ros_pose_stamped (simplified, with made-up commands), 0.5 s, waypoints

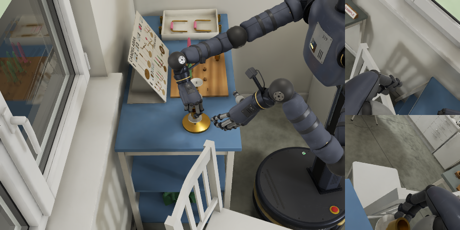R 615 16 190, 1 0 -100, -30 95 -1, 23, tips 15 27 125, 24 64 125, 6 65 126, -11 43 56, -22 42 51. L 551 218 394, 25 -80 -55, -75 -52 42, 96, tips 15 12 123, 21 -106 124, 4 -106 125, -13 -107 122, -28 -104 102. Base. Camera 843 1122 1332, -9 -69 -72, -98 18 -6
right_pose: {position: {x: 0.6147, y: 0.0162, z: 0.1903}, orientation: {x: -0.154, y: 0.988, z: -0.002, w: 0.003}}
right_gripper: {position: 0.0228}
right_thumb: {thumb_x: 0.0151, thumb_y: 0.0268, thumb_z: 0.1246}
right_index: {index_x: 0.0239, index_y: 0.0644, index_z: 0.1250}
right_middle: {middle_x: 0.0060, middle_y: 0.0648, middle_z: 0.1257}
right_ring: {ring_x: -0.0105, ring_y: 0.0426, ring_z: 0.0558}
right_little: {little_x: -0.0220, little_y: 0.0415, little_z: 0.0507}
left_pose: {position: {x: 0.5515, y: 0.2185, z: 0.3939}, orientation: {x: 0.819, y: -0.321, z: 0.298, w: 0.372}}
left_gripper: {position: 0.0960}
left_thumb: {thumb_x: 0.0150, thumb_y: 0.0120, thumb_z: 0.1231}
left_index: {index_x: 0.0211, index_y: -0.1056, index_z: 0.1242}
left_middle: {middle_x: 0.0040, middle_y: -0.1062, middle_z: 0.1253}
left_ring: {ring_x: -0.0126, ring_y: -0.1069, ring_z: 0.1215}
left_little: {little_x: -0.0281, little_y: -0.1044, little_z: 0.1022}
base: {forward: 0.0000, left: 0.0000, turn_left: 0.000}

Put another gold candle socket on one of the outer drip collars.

right_pose: {position: {x: 0.6139, y: 0.0164, z: 0.1876}, orientation: {x: -0.094, y: 0.996, z: -0.002, w: 0.004}}
right_gripper: {position: 0.0077}
right_thumb: {thumb_x: 0.0155, thumb_y: 0.0397, thumb_z: 0.1216}
right_index: {index_x: 0.0231, index_y: 0.0594, index_z: 0.1237}
right_middle: {middle_x: 0.0061, middle_y: 0.0577, middle_z: 0.1232}
right_ring: {ring_x: -0.0108, ring_y: 0.0429, ring_z: 0.0556}
right_little: {little_x: -0.0216, little_y: 0.0415, little_z: 0.0506}
left_pose: {position: {x: 0.5513, y: 0.2184, z: 0.3940}, orientation: {x: 0.819, y: -0.321, z: 0.298, w: 0.372}}
base: {forward: 0.0001, left: 0.0000, turn_left: 0.000}
